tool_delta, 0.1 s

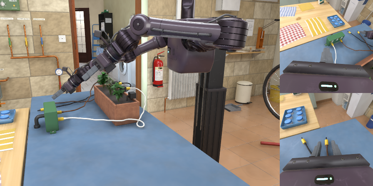R -487 352 1211, -80 59 -13, -16 0 99, 34. L -204 161 818, -77 64 6, 9 1 100, 0. Base. Camera 1222, 0 27 96, 100 0 0

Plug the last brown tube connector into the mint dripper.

R493500524499500500500 L500499501500500500501
